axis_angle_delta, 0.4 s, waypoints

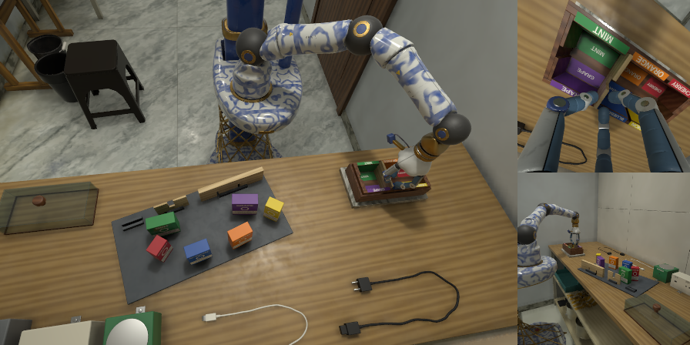R 500 397 878, -2 -5 -100, -2 100 -5, 19, tips 0 -18 146, 14 8 146, -16 9 146. Base. Camera 842 -129 1610, -49 12 -87, 14 99 6

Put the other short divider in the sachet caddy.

position: 0.0 -2.8 5.5; rotation: 0.10 -0.68 -0.72 3.8; gripper: 1.9; thumb: 0.0 0.0 0.0; index: 0.0 0.0 0.0; middle: 0.0 0.0 0.1
base: 0.0 0.0 0.0
